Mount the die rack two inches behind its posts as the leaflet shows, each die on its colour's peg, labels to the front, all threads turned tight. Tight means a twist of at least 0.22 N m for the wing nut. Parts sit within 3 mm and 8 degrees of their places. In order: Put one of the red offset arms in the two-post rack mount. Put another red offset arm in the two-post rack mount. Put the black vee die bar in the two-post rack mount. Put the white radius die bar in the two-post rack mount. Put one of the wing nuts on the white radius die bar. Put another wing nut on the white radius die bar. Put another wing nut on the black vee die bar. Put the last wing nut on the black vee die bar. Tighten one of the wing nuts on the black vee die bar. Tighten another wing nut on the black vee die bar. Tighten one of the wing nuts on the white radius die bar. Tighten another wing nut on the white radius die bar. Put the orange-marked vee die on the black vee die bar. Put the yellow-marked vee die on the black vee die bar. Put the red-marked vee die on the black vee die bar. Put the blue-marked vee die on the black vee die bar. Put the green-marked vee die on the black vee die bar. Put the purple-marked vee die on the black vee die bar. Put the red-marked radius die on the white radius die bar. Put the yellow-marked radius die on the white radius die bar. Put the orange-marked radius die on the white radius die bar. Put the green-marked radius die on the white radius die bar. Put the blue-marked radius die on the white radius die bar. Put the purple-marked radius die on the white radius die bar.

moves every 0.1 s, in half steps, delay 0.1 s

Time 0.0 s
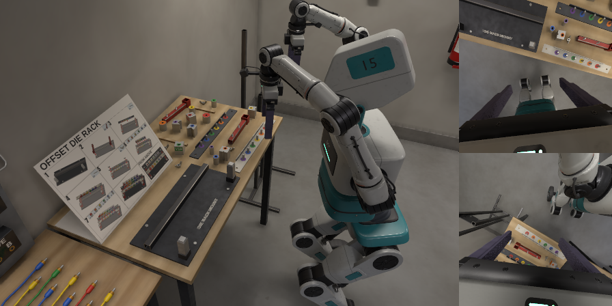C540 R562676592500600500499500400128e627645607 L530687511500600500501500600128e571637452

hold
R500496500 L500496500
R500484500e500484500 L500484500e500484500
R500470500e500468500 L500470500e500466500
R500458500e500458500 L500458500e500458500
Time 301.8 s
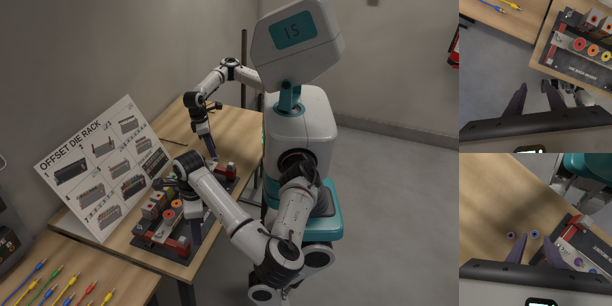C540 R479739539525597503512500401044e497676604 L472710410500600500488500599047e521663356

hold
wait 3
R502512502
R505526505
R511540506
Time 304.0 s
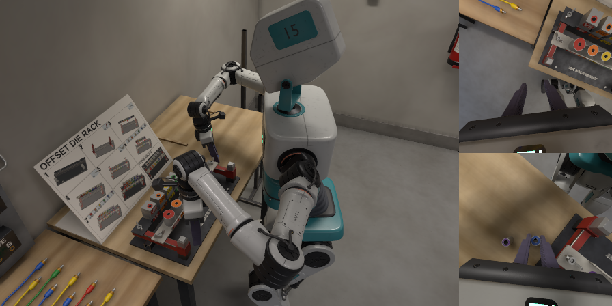C540 R482751540524597503512500401023e499681606 L472710410500600500488500599047e521663356

hold
R500486500
R496470497
R485446494
R469422489e479460480 Le502500500
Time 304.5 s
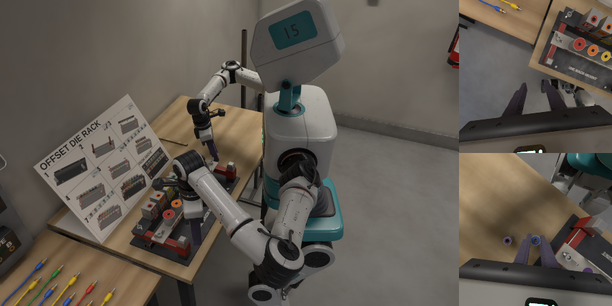C540 R480744540524597503511500401023e498679605 L472710410500600500488500599047e521663356

R454406481e469454467
R446404471e463452456
R451416450e459438441 Le498504500
R461436429e457442428
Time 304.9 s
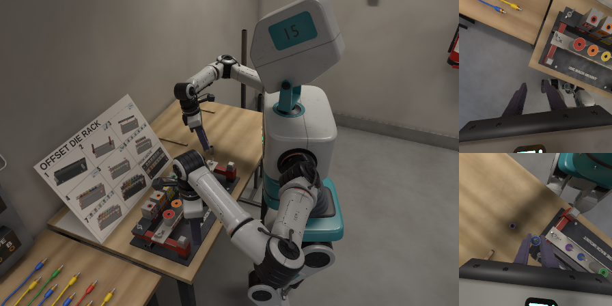C540 R470724533525597503512500401023e490667595 L472710410500600500488500599047e521663356

R475462405e454464418
R487482389
R496496384
R497502388
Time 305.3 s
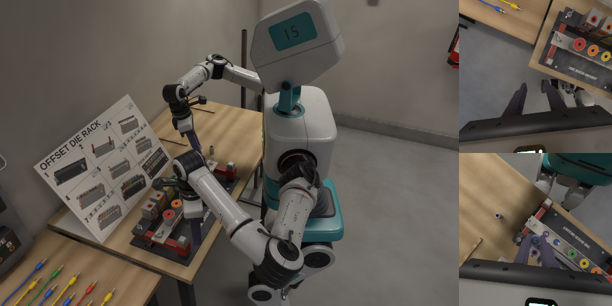C540 R466719509525597503512501401023e480661575 L472710410500600500488500599047e521663356

R498512411
R500522437
R499528467498500500500
R500528490
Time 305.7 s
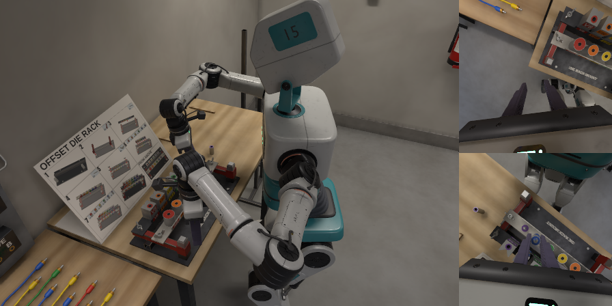C540 R466723495525597503512500401023e477663562 L472710409500600500488500599047e521663356

R498518498
R500506500
hold
hold
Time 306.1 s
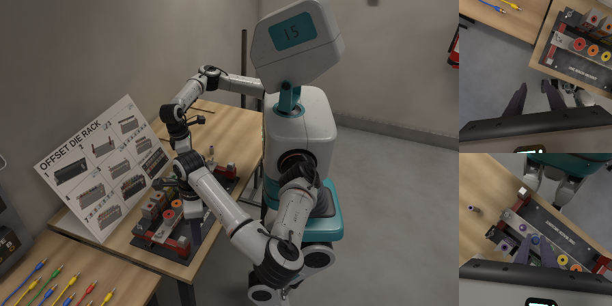C540 R466725494525597503512500401023e476665562 L472710410500600500488500599047e521663356

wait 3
R500508500
R500516500
R500520500
R500520500500500502500
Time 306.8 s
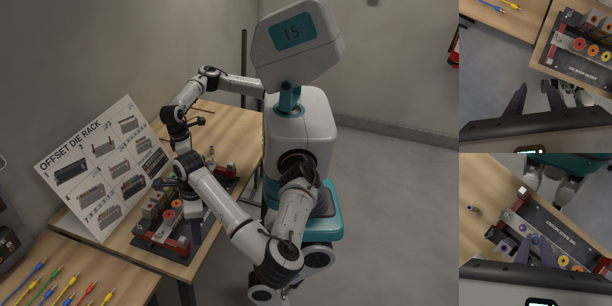C540 R466727494525597503512500401023e476666562 L472710410500600500488500599047e521663356

R500524498
R500528500e498506498
R502526500
R500516498
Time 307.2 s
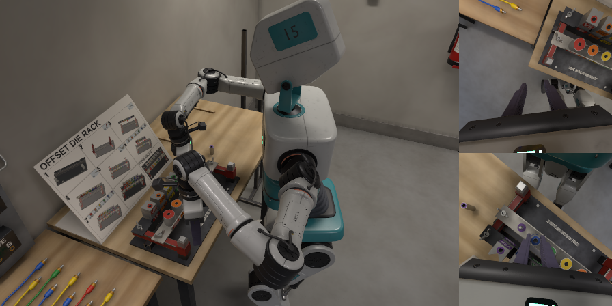C540 R466732494524597503512500401023e476668563 L472710410500600500488500599047e521663356

R500508500
hold
hold
R500502500500500500510
hold
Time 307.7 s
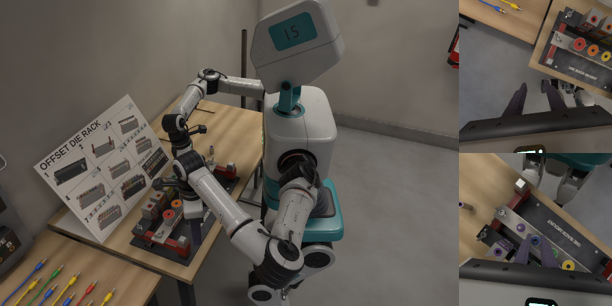C540 R466735494524597503512500401023e476669563 L472710410500600500488500599047e521663356

hold
hold
hold
hold
R500486500
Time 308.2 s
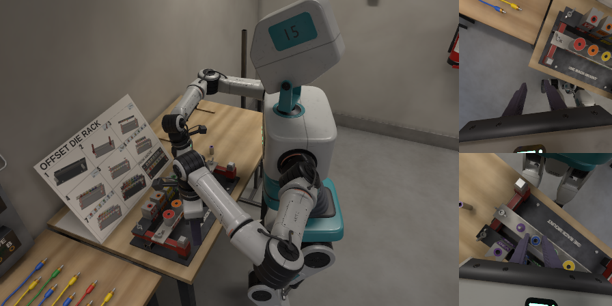C540 R466735494524597503512500401033e476669563 L472710410500600500488500599047e521663356

R500472502
R499458504
R503452509500500500507
R505470529500500502500
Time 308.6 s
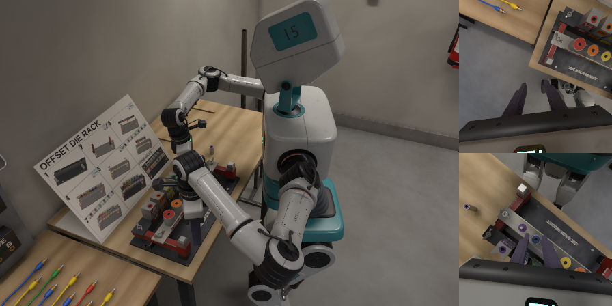C540 R466727495524597503512500401033e477665564 L472710410500600500488500599047e521663356

R508492552499500506500
R512506579499500508500
R515512600500500510500
R517516610500500512500e551502609
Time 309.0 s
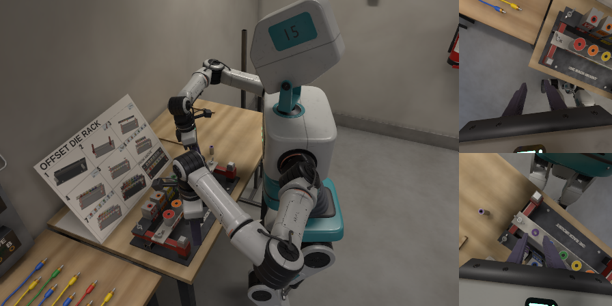C540 R468726509519598502512500401040e480664575 L472710409500600501488499599047e521663356

R518518614500500512500e564504609
R520518617500500512500e576512607
R520518617500500510500e586514599
R519516612498500510500
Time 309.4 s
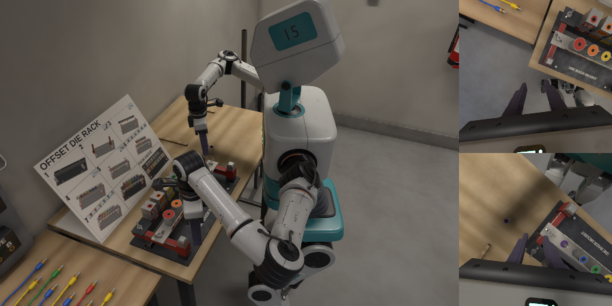C540 R473731537508600501511500401040e499667605 L472710410500600501488499599047e521664356

R516516604500500510500
R513524583501500508500
R509532558501500506500
R503532531
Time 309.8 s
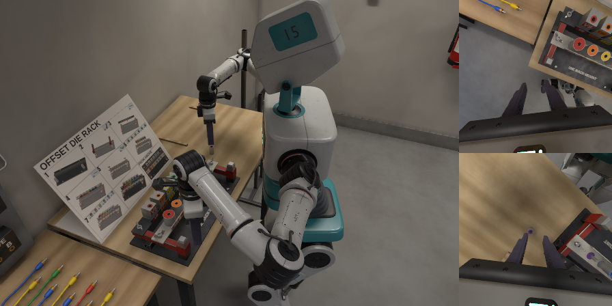C540 R476735555501600499511499401040e515671617 L472710410500600501488499599047e521664356

R500528512
R499516504
R500504500
hold
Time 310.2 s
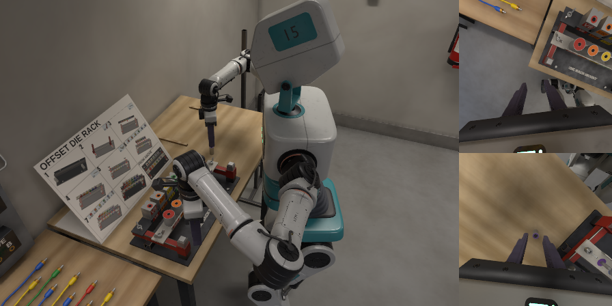C540 R476740558500600500511500401040e519673619 L472710410500600500488500599047e521664356

hold
hold
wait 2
R498512500
R498526500
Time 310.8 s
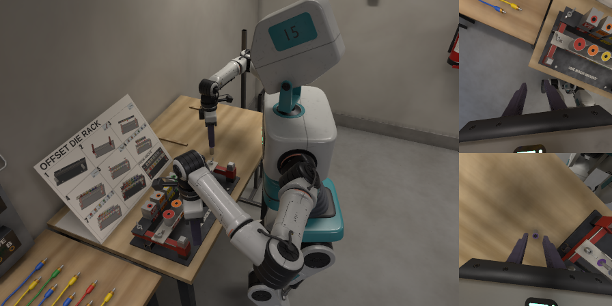C540 R476741557500600500511500401040e519674619 L472710410500600500488500599047e521663356

R500540500
R500546500
R500540500
R498526500
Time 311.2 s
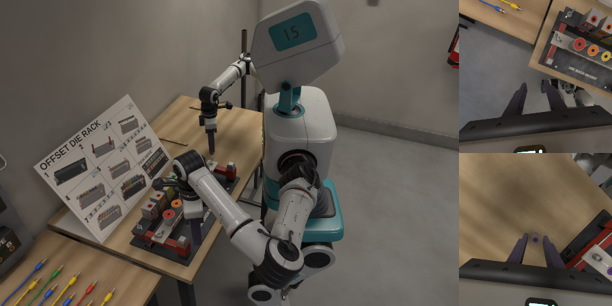C540 R476750557501600500511500401040e518677619 L472710410500600500488500599047e521663356

R500512500
R500504500
hold
R500500500500500500460
hold
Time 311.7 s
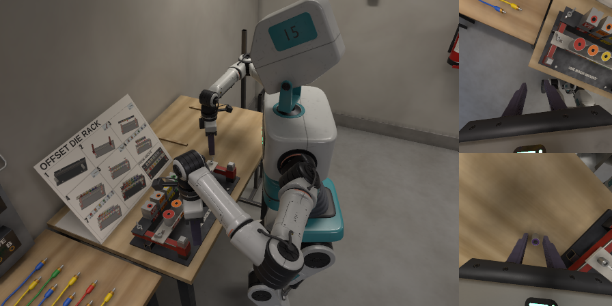C540 R476752557500600500511500401040e518677619 L472710410500600500488500599047e521663356

hold
hold
hold
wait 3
R500488500
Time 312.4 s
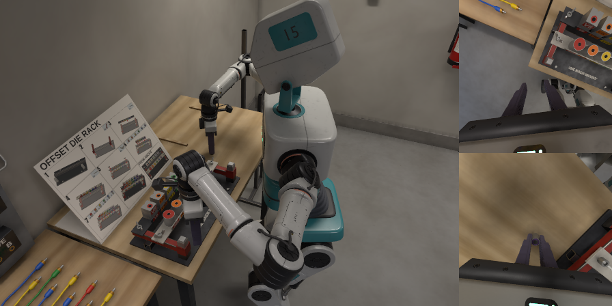C540 R476752557500600500511500401019e518677619 L472710410500600500488500599047e521663356

R500472498e500484498
R500452490500502500500e494474497
R498436477500506500500
R494436450500516500500
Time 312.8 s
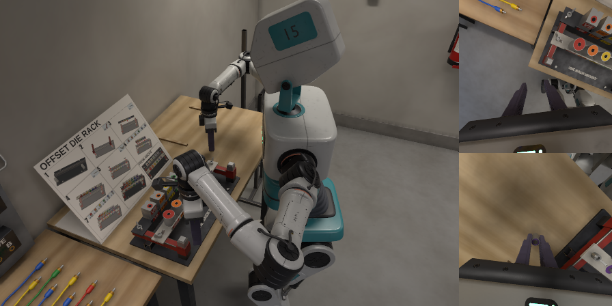C540 R476746556500600500511500401019e518674619 L472710410500600500488500599047e521663356

R492444422500522498500
R489452405500526498500
R488458395500530500500
R489460391498532502500e424464419
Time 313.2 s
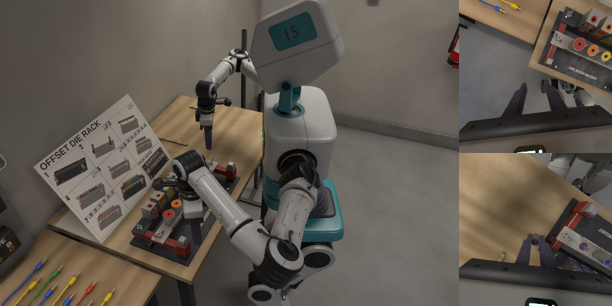C540 R473732538501600501492501400019e499667605 L472710410500600500488500599047e521663356

R489460393498532502500e434462417
R489462401498530500500e446466419
R492468412498526500500
R493484432498520502500
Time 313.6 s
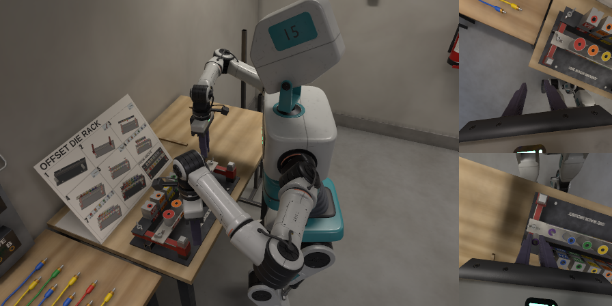C540 R471723515501600501469501405019e486659586 L472710409500600500488500599047e521663356

R495504453498512502500
R498520475498506500500
R499524492
R500514500
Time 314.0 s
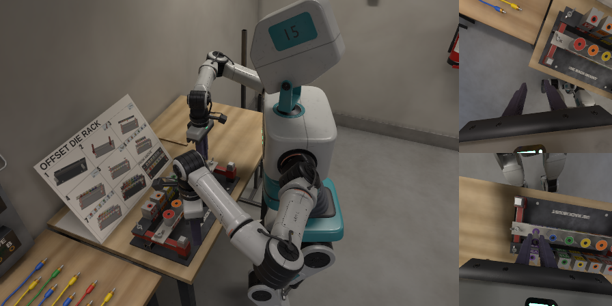C540 R471725506501600500461500408019e483660580 L472710410500600500488500599047e521663356

R500504500
hold
hold
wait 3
R498508502
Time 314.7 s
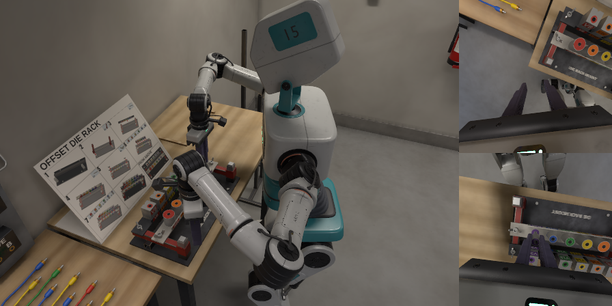C540 R471726506501600500461500408019e483660580 L472710410500600500488500599047e521663356

R498516502500502502500
R500520502
R500520502
R500524500
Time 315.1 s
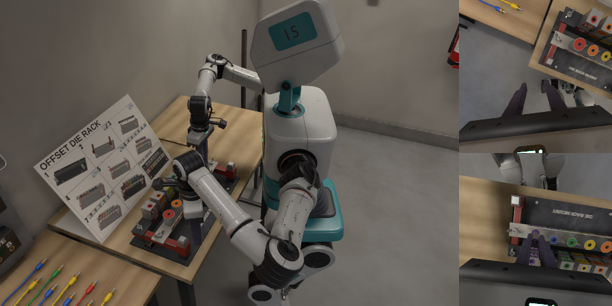C540 R470729506500600500460500408019e483662581 L472710410500600500488500599047e521663356

R500530500
R500526500
R500518500
hold
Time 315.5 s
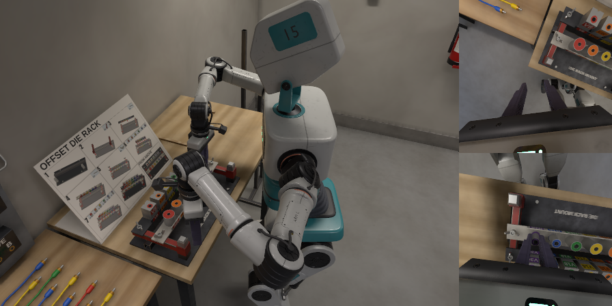C540 R470735506500600500460500408019e482665581 L472710410500600500488500599047e521663356

R500502500
hold
hold
R500502500500498500510
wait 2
